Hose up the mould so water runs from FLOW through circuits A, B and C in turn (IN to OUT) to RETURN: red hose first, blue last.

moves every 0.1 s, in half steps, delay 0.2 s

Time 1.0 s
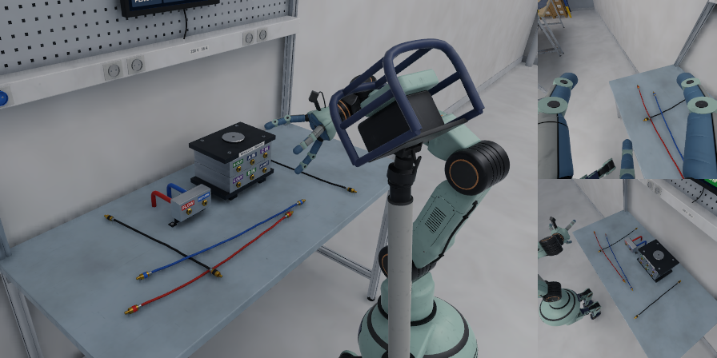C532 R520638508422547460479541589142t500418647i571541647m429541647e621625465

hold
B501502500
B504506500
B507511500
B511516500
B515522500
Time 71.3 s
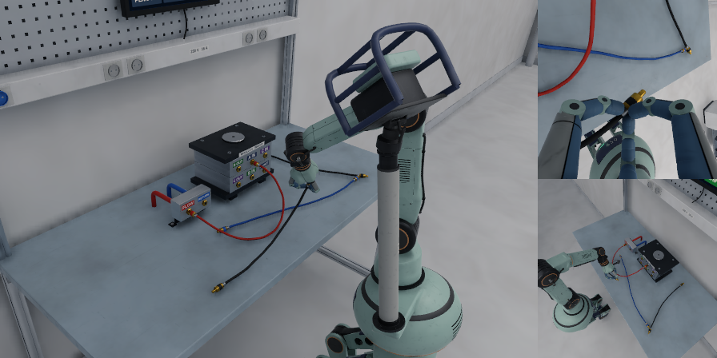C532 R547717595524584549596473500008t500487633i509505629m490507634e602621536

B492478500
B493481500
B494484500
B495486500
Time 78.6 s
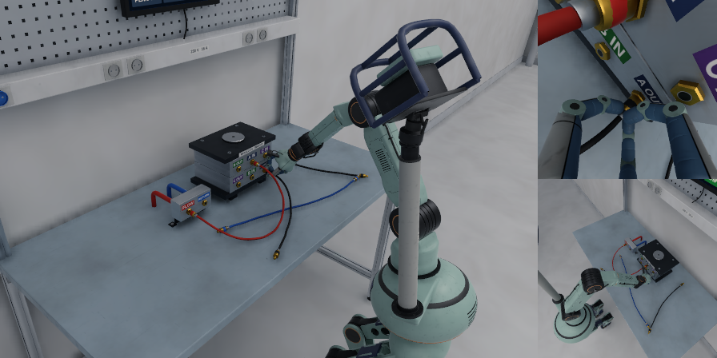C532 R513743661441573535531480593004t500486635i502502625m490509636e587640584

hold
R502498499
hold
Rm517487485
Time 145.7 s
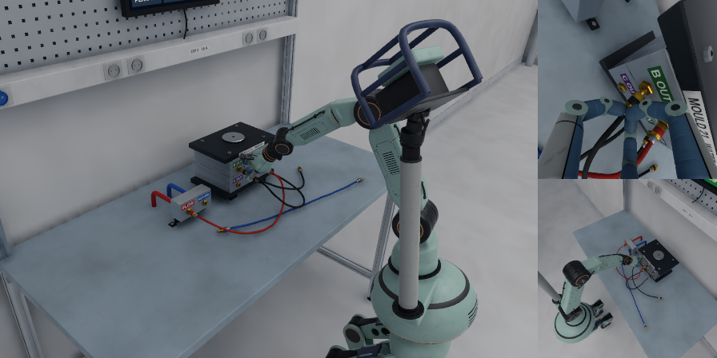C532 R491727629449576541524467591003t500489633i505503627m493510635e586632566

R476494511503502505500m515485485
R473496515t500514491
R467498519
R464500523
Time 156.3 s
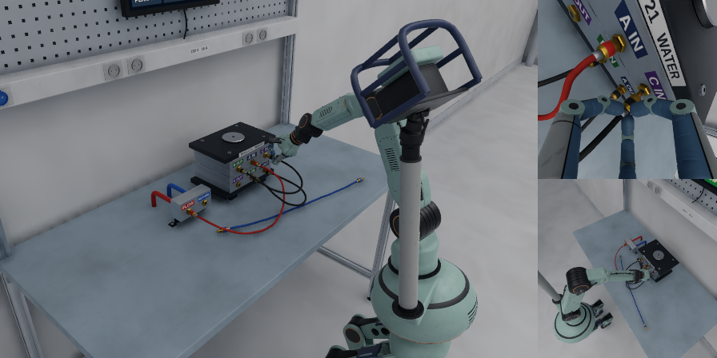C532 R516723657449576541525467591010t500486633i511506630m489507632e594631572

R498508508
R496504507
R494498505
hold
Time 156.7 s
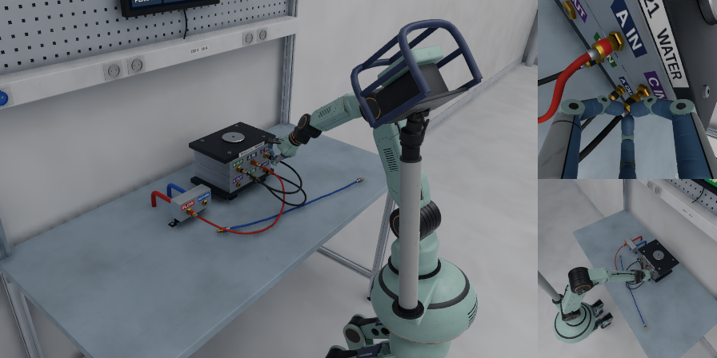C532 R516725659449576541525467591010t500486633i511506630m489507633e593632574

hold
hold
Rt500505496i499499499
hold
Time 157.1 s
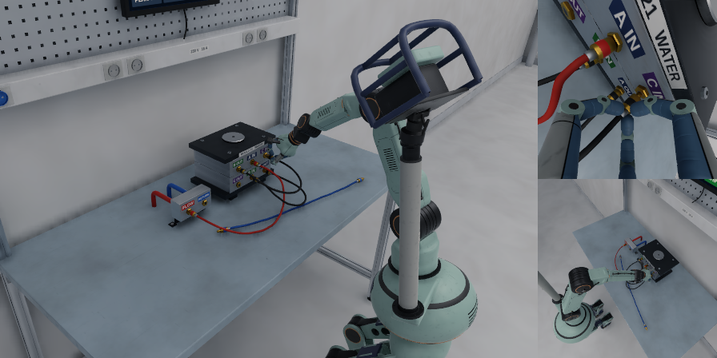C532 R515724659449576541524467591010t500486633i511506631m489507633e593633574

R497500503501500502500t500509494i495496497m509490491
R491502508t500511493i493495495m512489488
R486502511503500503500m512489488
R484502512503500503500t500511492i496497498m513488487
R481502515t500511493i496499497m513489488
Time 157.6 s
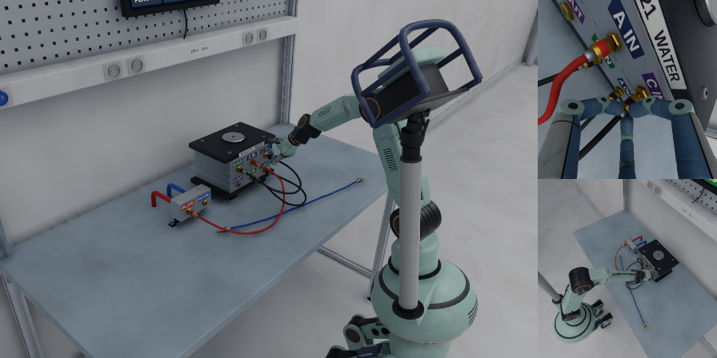C532 R515725660448575541525467591009t500486633i509504629m488506633e592633575

R478504518
R475506520501500502500t500513493i496499498m515492490
R472504523
R469506526502502501500
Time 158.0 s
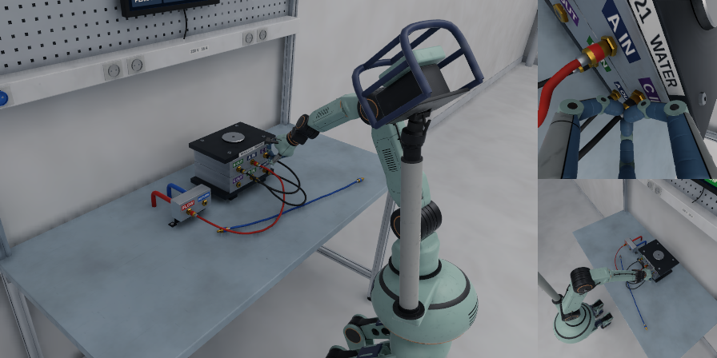C532 R513725661447574542525467591005t500486632i503502625m488506631e591634576

R472506525
R480506517t500515491i501501502
R497502503
R513500491i506503508m517489487
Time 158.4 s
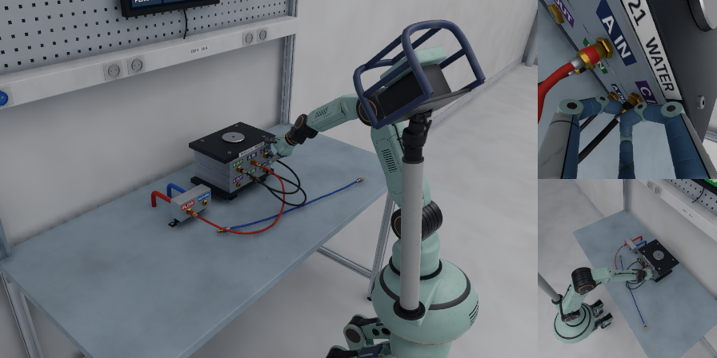C532 R511725662447574542525466591007t500484634i498499620m485507633e590635577

R519500487t500513491i505501506
R519498485i503500504m515486485
Ri499499500m512483486
Rt500511492i495498496m511484487
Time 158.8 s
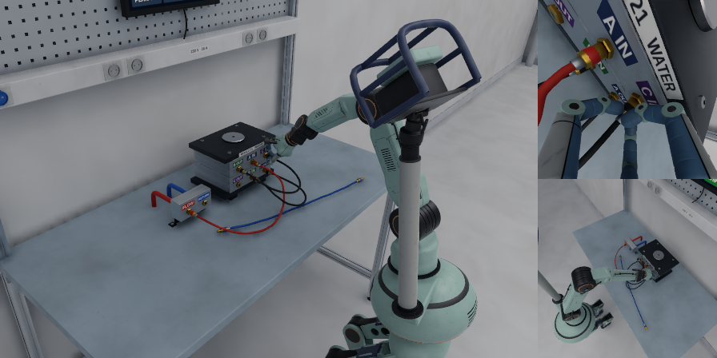C532 R512725661447573543526466590004t500486634i500501622m490513634e591634576

Rt500512492i498498500m514488488
hold
Rt500510493i502501503m512489489
Rt500502496i509504506m504494494
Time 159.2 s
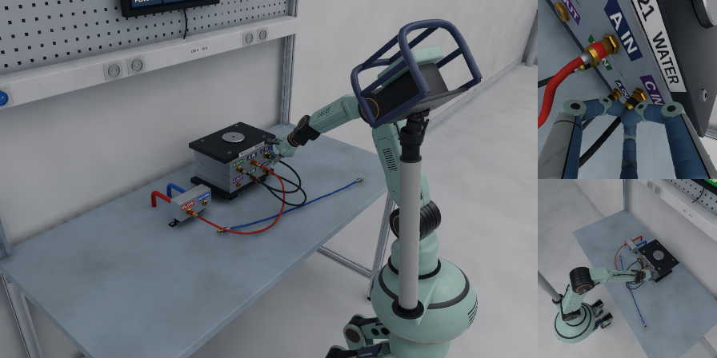C532 R514725660447573543526466590001t500489633i499500623m492510633e592633575

Rt500493499i516508508m494500498
Rt500490501i518509509m491502500
Rt500490501m490502500
Rt500495501i507504503m493501501
Rt500499500m497500501
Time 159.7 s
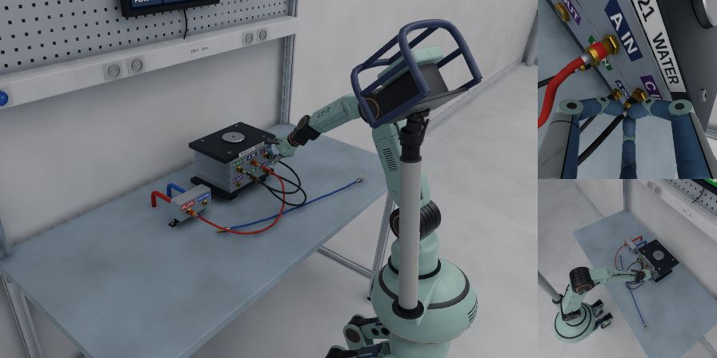C532 R514725660447573543526466590014t500483632i512507630m488509631e592633575

Ri501501500
R502500499
R505498497m501500500
R511488491
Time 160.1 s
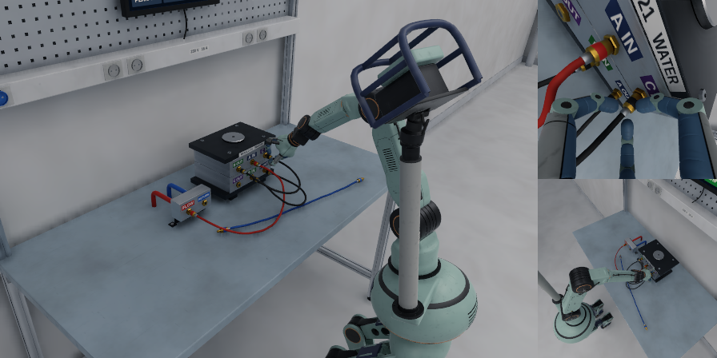C532 R514725660447573543526466590027t500479633i518511633m481511633e592633575

R519472479499500502500
R517464457499494504500
R506464433499486502500
R489470419501478498500
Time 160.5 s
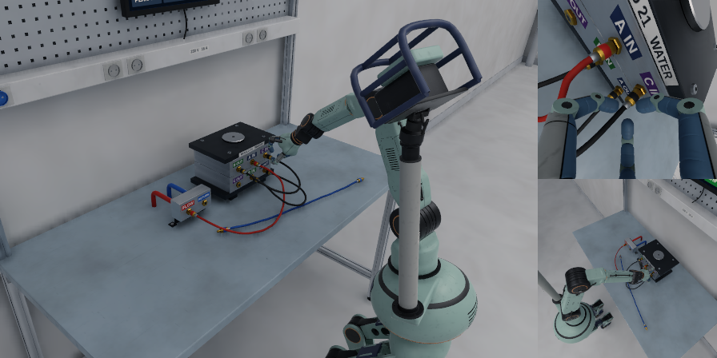C532 R517721656446573542525466591026t500479633i518511633m482511633e595631572

R476480413499472496500
R466492417499466496500
R461496415499464496500
R460502417499464496500
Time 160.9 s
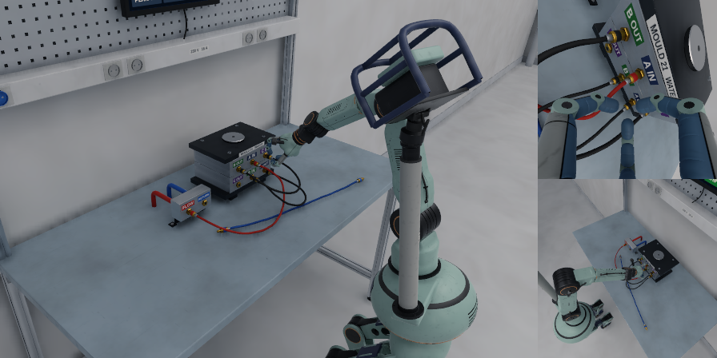C532 R514715639440573533509466594026t500479633i518511633m482511633e601626563

R460506419499464498500
R460514419497464497500
R459522421497464495500
R460528423500464494500
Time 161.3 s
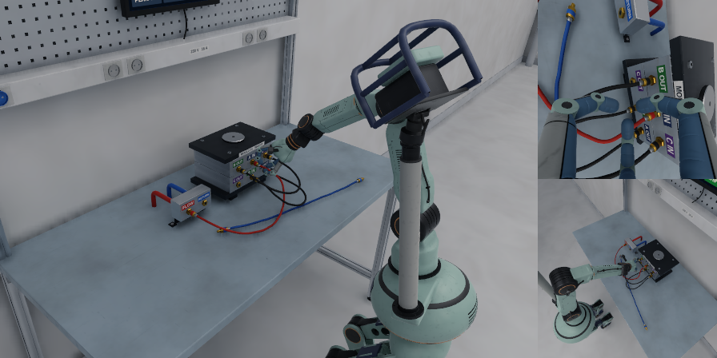C532 R505716620436575516483466592026t500479633i518511633m482511633e601625560

R462536426500464494500
R465544429500464494500
R467548436500466494500
R466552438500466494500
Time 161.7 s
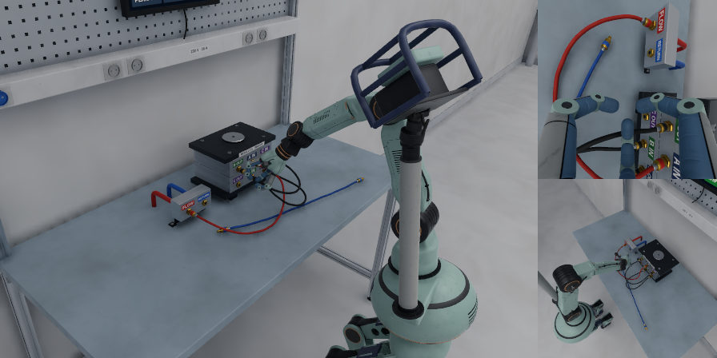C532 R496723603438578499457467584026t500479633i518511633m482511633e596627561

R465556443499466496500
R465556450499468496500
R466554459499470496500
R470550468499476498500
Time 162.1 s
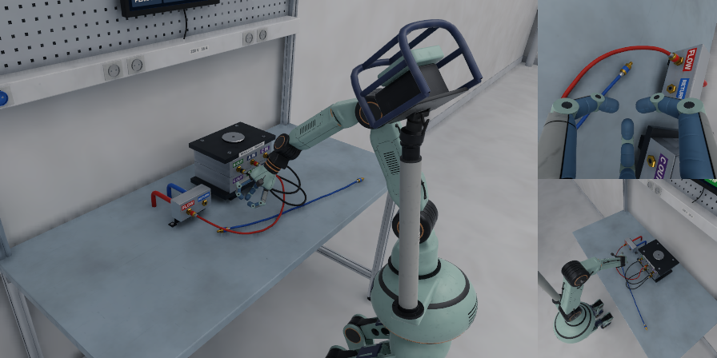C532 R489735589444581484436470571026t500479633i518511633m482511633e587632565

R473544479498484499500
R480530490498492499500
R491514495
hold
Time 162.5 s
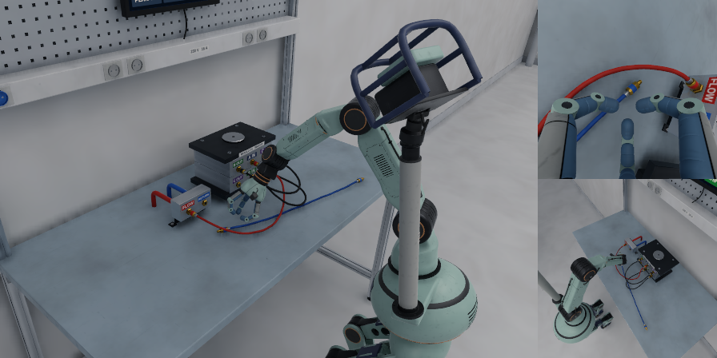C532 R483745583449582475425472560026t500479633i518511633m482511633e576639568

hold
hold
R486520498499502502500
R473538494
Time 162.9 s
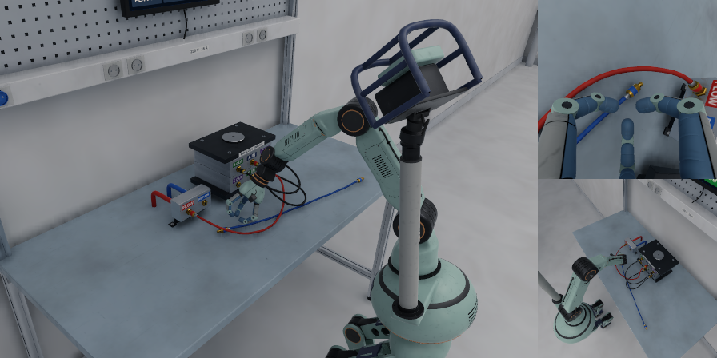C532 R482746583449582475425472560026t500479633i518511633m482511633e575640569

R469544493500502500500
R473538492500504500500
R480530492
R485522493t500505500i496497500m505497500
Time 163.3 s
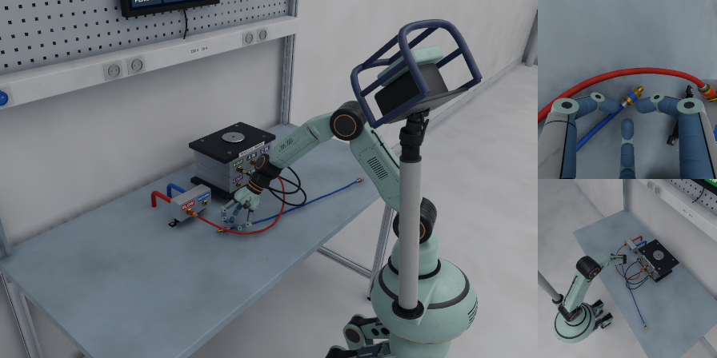C532 R477753581448582475426472561026t500479633i518511633m482511633e570644570

R492514498
R496506499502500501500t500505500i496497500m505497500
R500506500t500504499i500501500m505497499
R500508500t500504499i500501500m505497499
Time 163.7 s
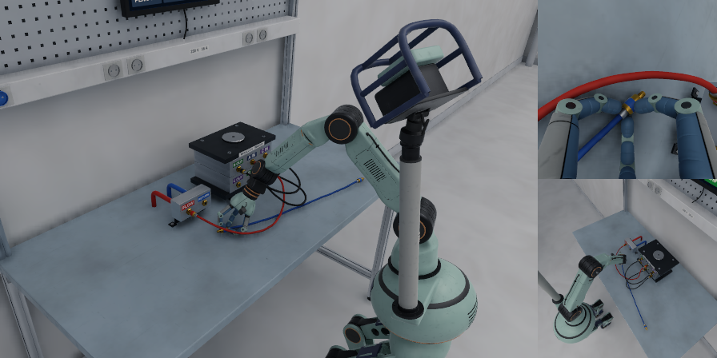C532 R474757580448582476426471561019t500483633i516509633m486509633e566648570

Rt500504500m505497500
Rt500499500i498500500m501499499
R500506500t500502498i495498498m504497496
Rt500503498i493497498m505496496
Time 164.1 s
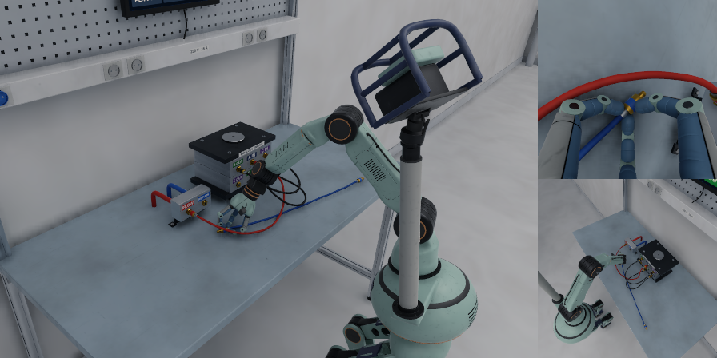C532 R474758580447582476427471561015t500486633i517510632m489507634e566648570

R500502500
R500496500
R500484500
R500468500i498499500
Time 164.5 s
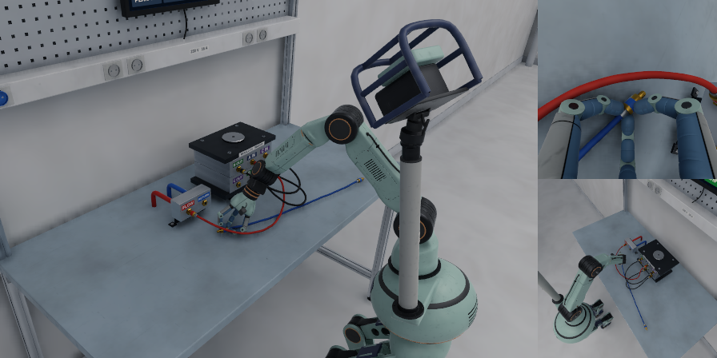C532 R474757580448582476427471561013t500486633i515508631m489507633e566648570

R500450500t500504497m505496496
R500446500
R500462500i500499500m505495495
Rt500505497i499499500m506494495
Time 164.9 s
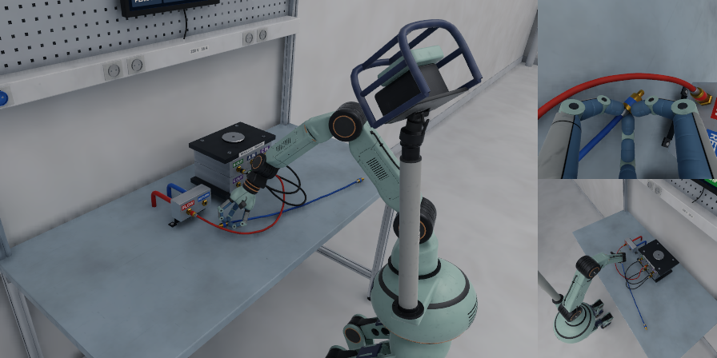C532 R474749580448582476427471561011t500486633i512507630m490507633e569645569

Ri498498499m507494494
Rt500505496
R502498501500502500500t500506496i496497497m508494494
R505482497499510502500i496498498
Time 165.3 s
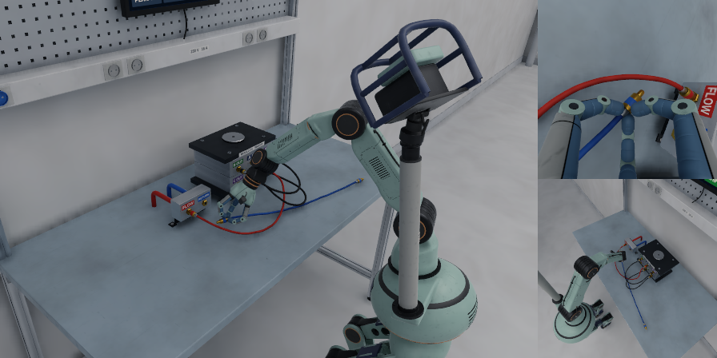C532 R474746580448582476427471561010t500486633i512507630m490507633e571643568

R508468494498520506500
R511464493497528510500
R511468491497534511500
R513472491498534512500
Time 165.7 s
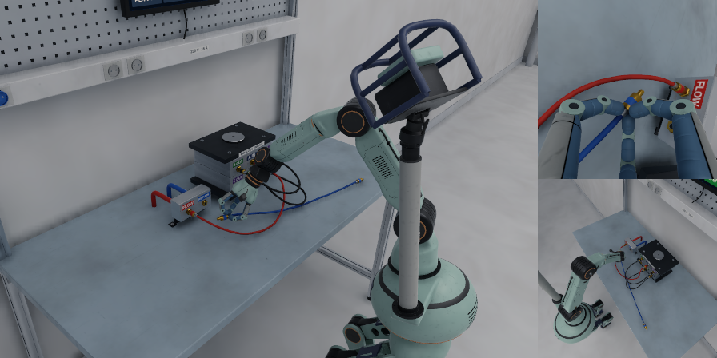C532 R475742580443580481434469569009t500486633i510506629m490507633e574640566

R518478495499534510500
R521494500499536504500
R518512503498536499500
R506518508501536498500
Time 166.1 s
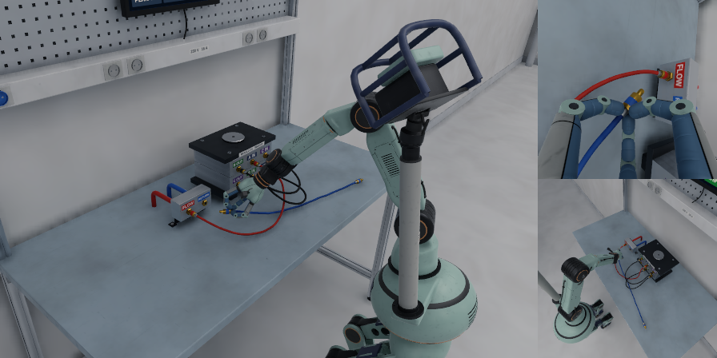C532 R478736579434575496457466584008t500486633i510506628m490507633e582633561

R495518511501532496500
R486514511501530498500t500505497i499499500m506494494
R482508511502528501500i500500501m505495495
R476508511501530502500
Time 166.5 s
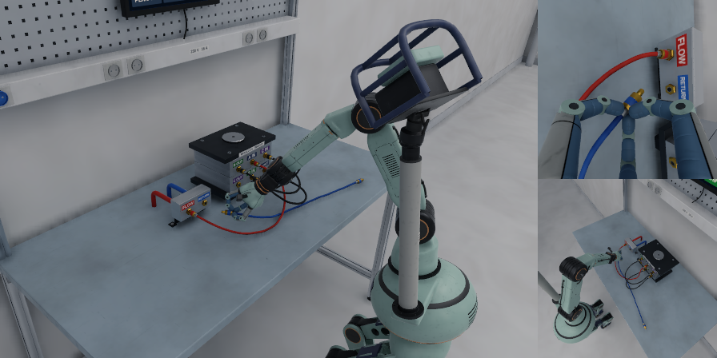C532 R479740581436576512479467592008t500486633i510506628m490507634e581633559

R471508514501534502500
R466506515502538501500m505494495
R469504514502538501500i499499500m506493494
R469502514500536500500t500505497i498499500m507492494
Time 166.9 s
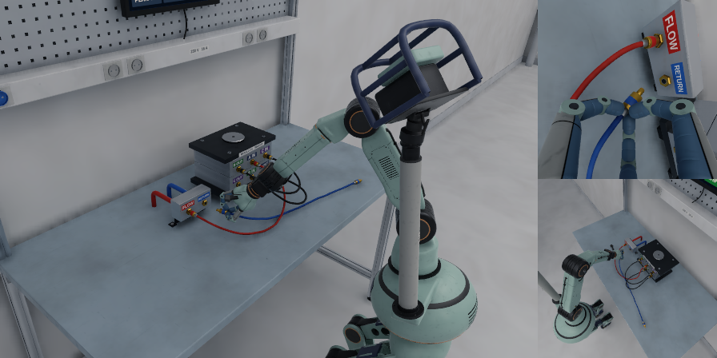C532 R473742585440575528502466594009t500487633i510506629m491508634e576636557

R469500514498532499500i498499499m507492493
R478500510498520499500t500506497i498499500m507492494
hold
R500500500t500507496
